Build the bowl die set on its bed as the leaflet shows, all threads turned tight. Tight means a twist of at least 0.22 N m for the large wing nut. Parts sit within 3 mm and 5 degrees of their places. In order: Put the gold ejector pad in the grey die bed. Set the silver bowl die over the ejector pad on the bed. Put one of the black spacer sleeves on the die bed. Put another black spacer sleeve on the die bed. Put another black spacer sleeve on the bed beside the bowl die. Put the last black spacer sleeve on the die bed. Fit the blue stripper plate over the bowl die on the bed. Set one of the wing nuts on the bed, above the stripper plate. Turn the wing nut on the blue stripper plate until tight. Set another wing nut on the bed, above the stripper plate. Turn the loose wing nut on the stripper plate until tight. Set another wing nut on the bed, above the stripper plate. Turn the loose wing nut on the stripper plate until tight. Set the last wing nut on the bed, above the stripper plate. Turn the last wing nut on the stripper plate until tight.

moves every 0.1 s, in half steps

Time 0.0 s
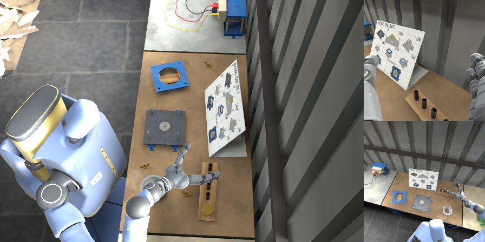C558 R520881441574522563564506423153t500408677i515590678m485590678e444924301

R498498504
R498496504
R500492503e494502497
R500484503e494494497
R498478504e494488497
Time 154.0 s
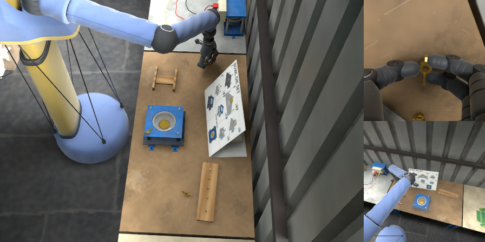C558 R536941628501600500561499579010t500482658i515514660m485513660e479809549

R460456411499456501500
R455472400499450501500e473458410
R453476398499450501500e470458413
R453476398500450503500e466462414
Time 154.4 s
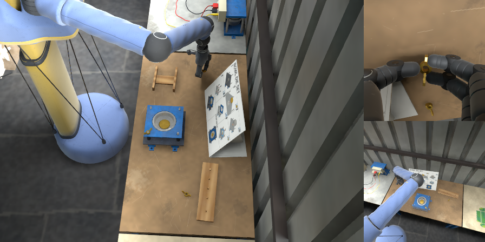C558 R526935606501600500529500596010t500482659i515514660m485513660e474799529

R455476400500450503500e460466414
R455476400499450501500e456462415
R455474397499448501500e453462418
R455476400499450501500e450468421
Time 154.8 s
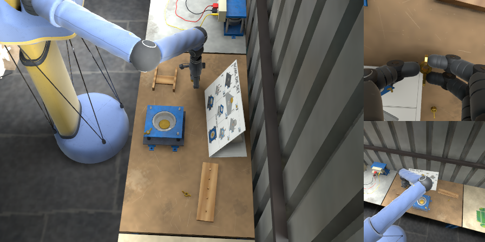C558 R518931587501600500496500600010t500482659i515514660m485513660e464790510

R455476397499450501500e447470424
R452476397499450501500e443468425
R455472400499450501500
R453478401499450501500
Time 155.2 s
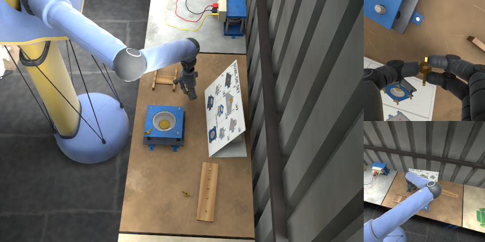C558 R507926561501600500455500589010t500482659i515514660m485513660e451782493

R457478405499452501500e426502424
R465480423499462501500e435508437
R475486444499474501500
R487490471499484501500
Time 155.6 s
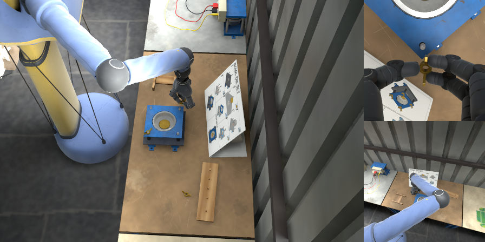C558 R502923547501600500435500576010t500482659i515514660m485513660e437781479

R493496493
R499496501500498500500
hold
R496496501
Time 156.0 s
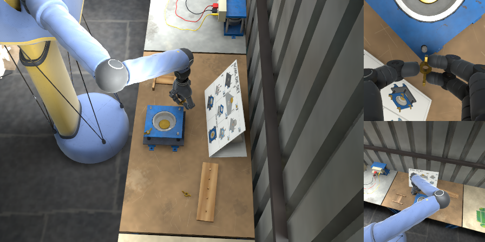C558 R501923545500600500433500574010t500482659i515514660m485513660e436781478

R492498497
R486502488
R481504482
R479504481
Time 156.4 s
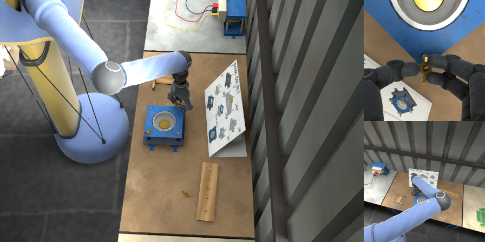C558 R498924542500600500433500574010t500482659i515514660m485513660e433781476

R483506485
R492510491t500503498m500498500
R496514498
R499516501
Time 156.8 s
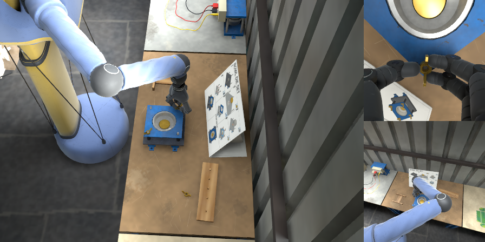C558 R497927541500600500433500574009t500482658i515514660m485513660e432783475

R500510503
R499506501
hold
R496496501
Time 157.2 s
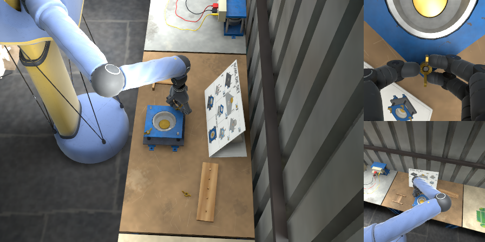C558 R497928541500600500433500574009t500482658i515514660m485514661e432784475

hold
R496496501499522499500t500504499i500496499m500496498
R496496501499560499500m500496497
R493498501500588500500i500496498m500495497e492516494
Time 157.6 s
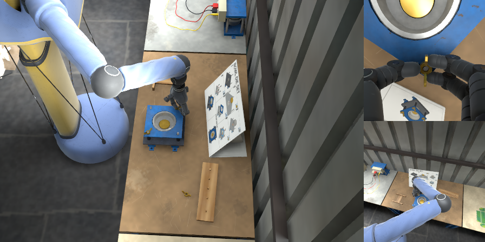C558 R497928541500600499456501590009t500482658i515513660m485514660e431785475

R493498501501598499500t500505498i500496498
R493498501501600499500t500504498i500497498m500496498e493514496
R493498501500598500500t500501499i500499499m500498499
R493496504500598500500t500499500i500500501m500499500
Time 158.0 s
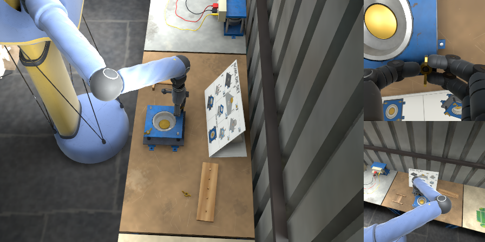C558 R497928541500600499519501598009t500482658i515513659m485514660e430788474

R493494504501574499500t500498500i500502500m500501500
R494490503501534499500t500497500i500503500m500503500
R496480501500508500500t500496500i500504500m500503499
R497472503t500492500i500511500m500509498e497488497
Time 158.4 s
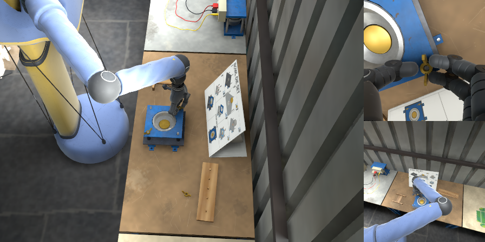C558 R496926541500600500550500586017t500478658i515517660m485518661e428789473

R504474513t500485502i500518500m500514498e506488503
R513482526t500483508i500523511m500525510e519496515
R516492532t500479517i500522518m500523518e528500521
R509496530t500486515m500516516
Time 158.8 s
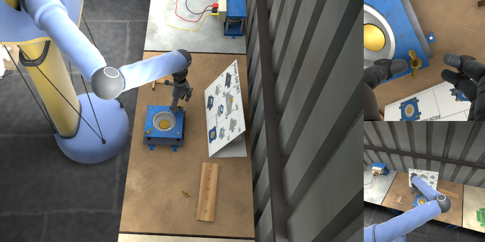C558 R499923545500600500550500587065t500456671i515544674m485544674e432787475

R495498535
R486494543t500498503i500501502
R493498551t500499501
R514498550t500501499
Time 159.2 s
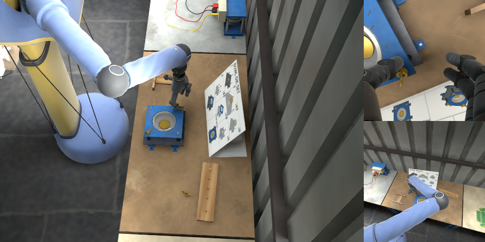C558 R498923554500600499550500587073t500451677i515547678m485547678e436788479

R534496536t500501500
R549496514e532496528
R544498486
R531496463
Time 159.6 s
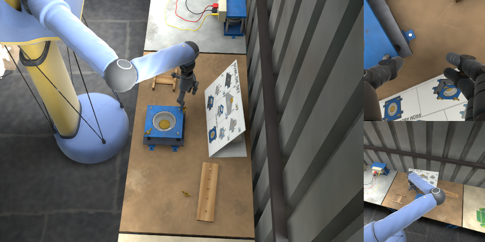C558 R507923556500600499550501587072t500452677i515547678m485547678e442788484

R506496451
R483494453
R463496469
R449496490
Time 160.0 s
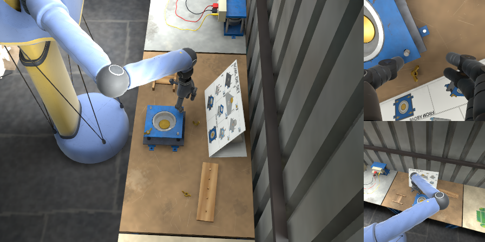C558 R503923546500600500550500587072t500452677i515547678m485547678e436788478

R451498516
R462498539e501504501
R484498550e522500518
R508498553
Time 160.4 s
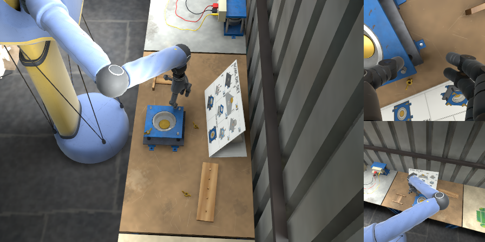C558 R498923554501600500550500587072t500452677i515547678m485547678e436788478

R531498539
R546496517
R544496491
R533496468
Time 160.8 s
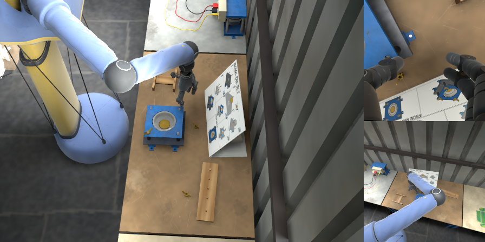C558 R506923556500600499550501587072t500452677i515547678m485547678e442789484

R514496454e482498484
R490496449e470496474
R466496464e468494472
R450498484
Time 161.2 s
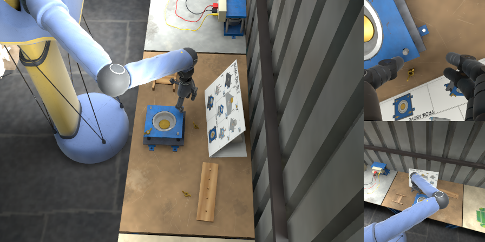C558 R504924546500600500550500587072t500452677i515547678m485547678e436787479

R450498511
R459494533
R479498548
R504498554
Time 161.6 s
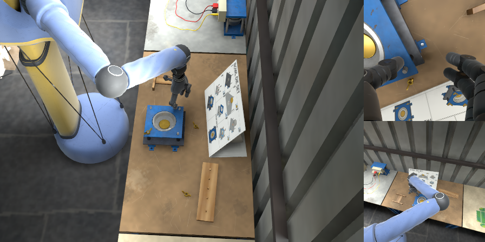C558 R497923553501600500550500587072t500452677i515547678m485547678e435788478

R527498543
R543496525
R547496497e519500518
R540496473e504496504
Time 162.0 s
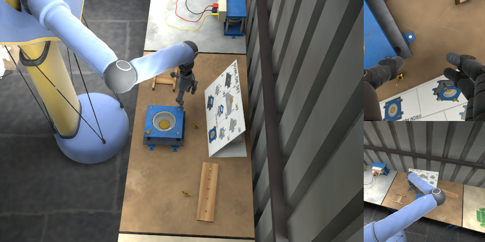C558 R507923556500600499550501587072t500452677i515547678m485547678e442789484

R518496455e489496488
R494498450e475496477
R470498460
R455492479
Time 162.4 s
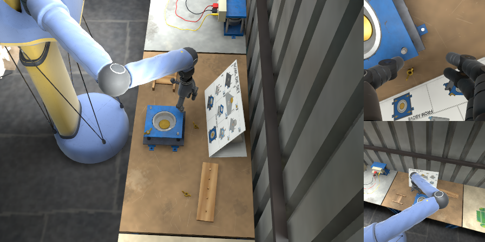C558 R506923547500600500550500587072t500452677i515547678m485547678e437787479

R449498504
R454498527
R471498542
R490498539
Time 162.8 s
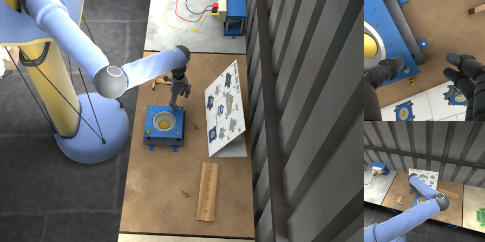C558 R497923552501600500550500587072t500452677i515547678m485547678e434788477

R503496533
R508496523
R508496517
R507496513
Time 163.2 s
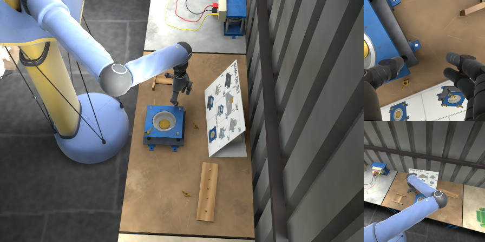C558 R499923556500600500550500587072t500452677i515547678m485547678e438789480

R505496509
hold
hold
R500498503
R514498506
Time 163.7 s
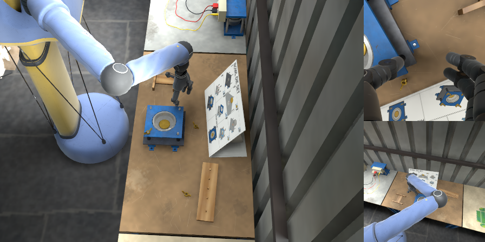C558 R500923557500600500550500587072t500452677i515547678m485547678e439789481

R530496505
R535496497
R531498487
R517498489
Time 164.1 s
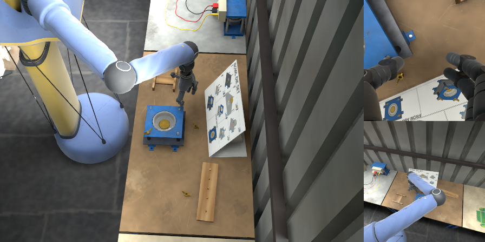C558 R507923556500600500550500587072t500452677i515547678m485547678e442789484

hold
hold
hold
R502496484
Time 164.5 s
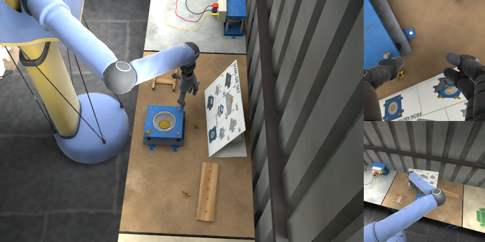C558 R507923555500600500550500587072t500452677i515547678m485547678e442789484

R504496469
R493496463
R483498467e479494481
R484498480e485494487
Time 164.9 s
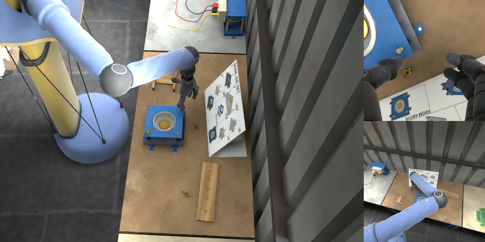C558 R506924548500600500550500587072t500452677i515547678m485547678e437788480

Re493504496
R498494504
hold
R496498501
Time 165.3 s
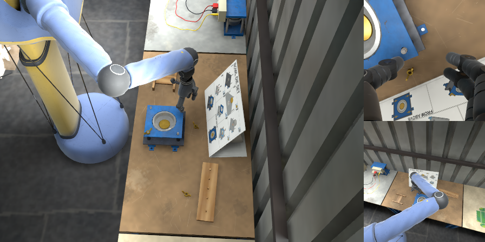C558 R506923547500600500550500587072t500452677i515547678m485547678e437789479

R482496498
R465496498
R459496506
R461496517
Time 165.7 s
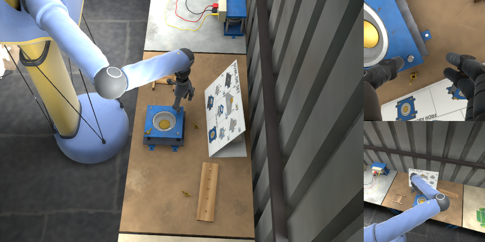C558 R500923547500600500550500587072t500452677i515547678m485547678e433789477

R477496516
hold
hold
hold
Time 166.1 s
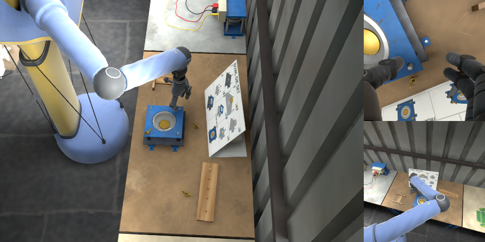C558 R498923549500600499550500587072t500452677i515547678m485547678e433789476

R495498518
R493496537
R503496544e525504521
R513496537e528502523
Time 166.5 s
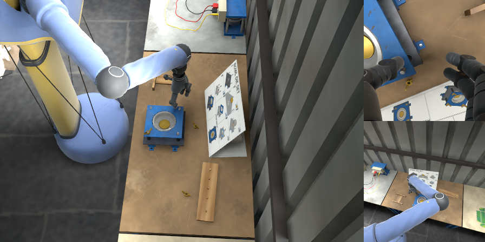C558 R498923554500600500550500587072t500452677i515547678m485547678e436790479

R511498523e518502516
Re507502504
hold
hold
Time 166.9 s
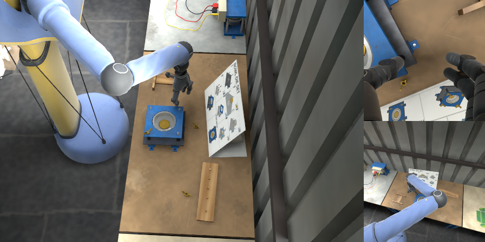C558 R499924557500600499550500587072t500452677i515547678m485547678e439790481

R515494505
R532498508
R537498498
R533498488
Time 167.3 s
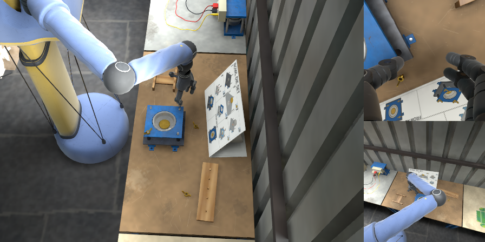C558 R505923557500600500550500587072t500452677i515547678m485547678e441790483

R519496488
hold
hold
hold
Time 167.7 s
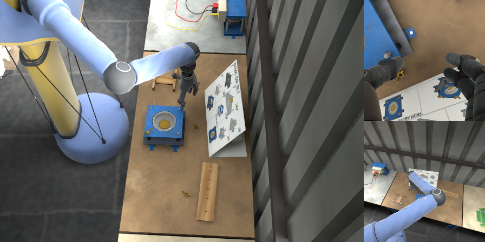C558 R507923555500600500550500587072t500452677i515547678m485547678e441790483

hold
hold
hold
R498498504
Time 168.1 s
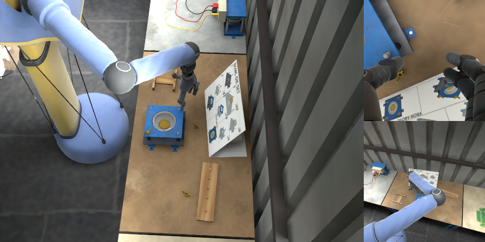C558 R508923555500600500550500587072t500452677i515547678m485547678e441790483

hold
hold
hold
R500496483
R502496468
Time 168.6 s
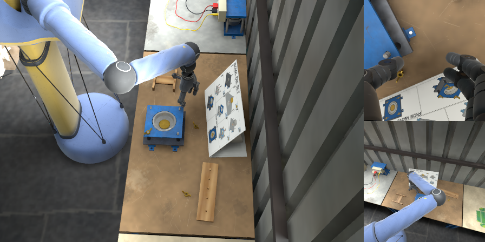C558 R508923554500600499550500587072t500452677i515547678m485547678e441790483

R493498463e481496482
R482498470
R485496481
R492496494
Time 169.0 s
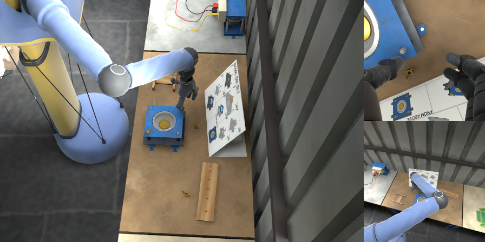C558 R506923547500600500550500587072t500452677i515547678m485547678e437789479

hold
hold
R482496498
R465496498
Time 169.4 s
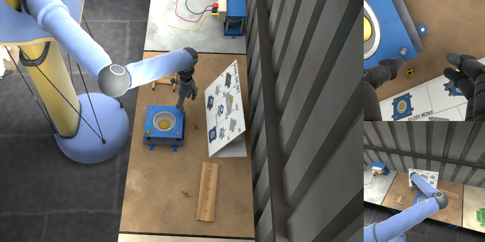C558 R505923547500600500550500587072t500452677i515547678m485547678e436789479

R457496504
R463496516
R477498516
R493498510
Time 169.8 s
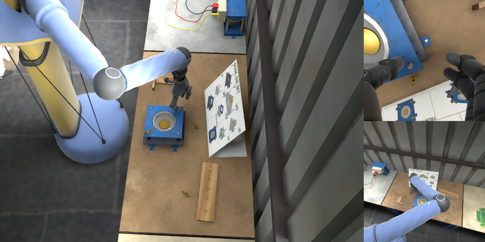C558 R498923548501600500550500587072t500452677i515547678m485547678e433789476

hold
hold
hold
hold
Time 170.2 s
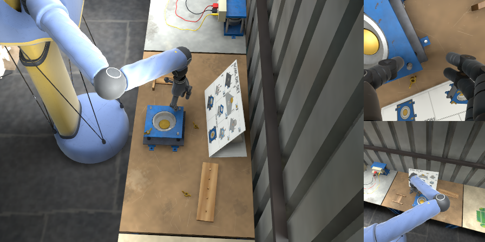C558 R498923549500600500550500587072t500452677i515547678m485547678e433789476

R496496501
R496496501
hold
hold
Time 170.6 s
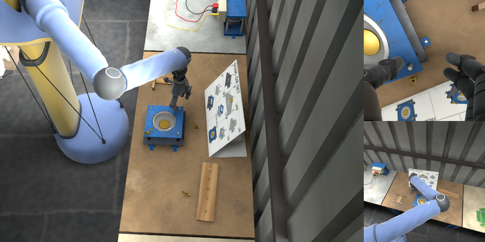C558 R498923549500600500550500587072t500452677i515547678m485547678e433789476

R494498520
R493498537
R503496541e526502522
R513496537e528500523
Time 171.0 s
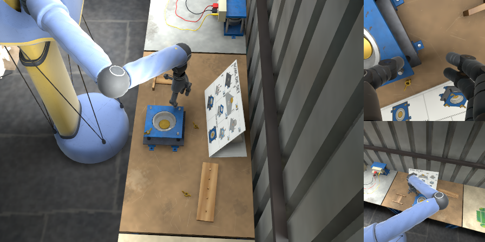C558 R498923555500600499550500587072t500452677i515547678m485547678e436790479

R511496523e517502515
R503498509e504504504
Re500502500
hold
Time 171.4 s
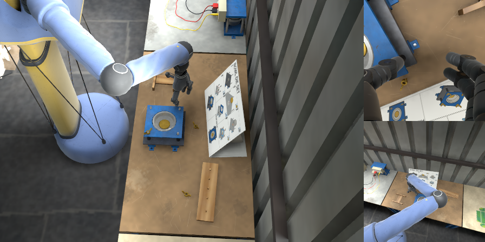C558 R499923557500600499550500587072t500452677i515547678m485547678e439789481

hold
hold
hold
hold
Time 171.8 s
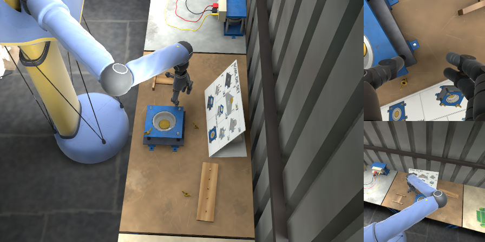C558 R499923557500600499550500587072t500452677i515547678m485547678e439789481

R497498503
hold
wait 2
R517498506
R532498508
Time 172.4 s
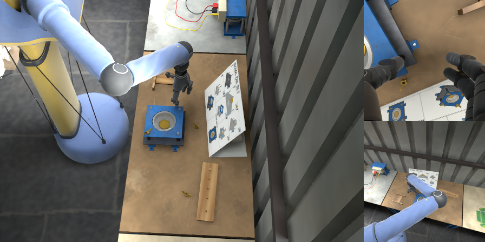C558 R501923557500600500550500587072t500452677i515547678m485547678e439790482

R537498498
R531496487
R519496488
hold
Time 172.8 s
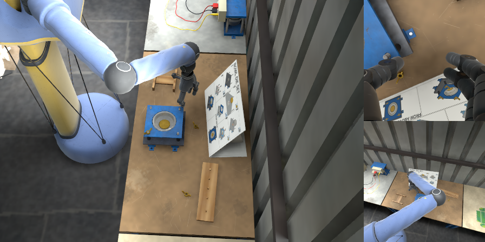C558 R507924555500600500550500587072t500452677i515547678m485547678e441790484

R499496501
hold
hold
hold
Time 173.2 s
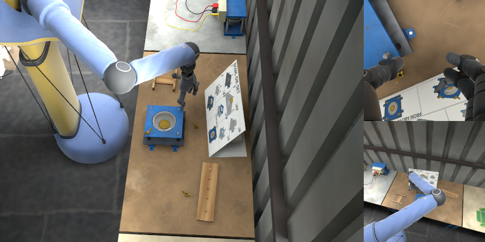C558 R507924555500600500550500587072t500452677i515547678m485547678e442790484

R502496484
R502496468
R493496463e481494482
R481496468
